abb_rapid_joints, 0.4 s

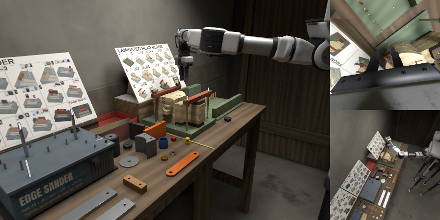R joints -36 97 90 77 83 92 70, 844 -30 1005, 0 1 -100, -93 36 0, 32. Torso joints 687. Base. Camera 114 919 1248, 64 -70 -33, -74 -67 -2
MoveAbsJ [-35.7,97.2,89.9,77.0,83.4,91.8,70.0], vmax, fine, tool0;
g_MoveTo 32.5;
Set_torso [687.4];
Set_base [0.0,0.0,0.0];

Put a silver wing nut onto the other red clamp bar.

MoveAbsJ [-29.6,94.9,91.6,81.2,85.1,89.6,29.8], vmax, fine, tool0;
g_MoveTo 32.3;
Set_base [0.1,-0.1,0.0];
